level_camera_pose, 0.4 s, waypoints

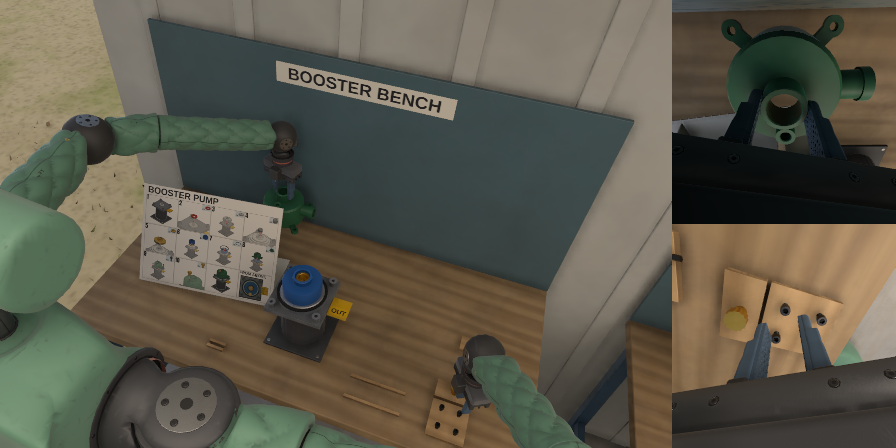R 356 1177 599, 0 100 -1, 17 -1 -99, 30. L -122 1066 1227, -1 100 0, 82 1 -57, 44. Base. Camera 1997, 3 70 71, 100 -4 0
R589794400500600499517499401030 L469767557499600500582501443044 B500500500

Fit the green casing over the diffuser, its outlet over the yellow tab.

L471725548500600500582500443034
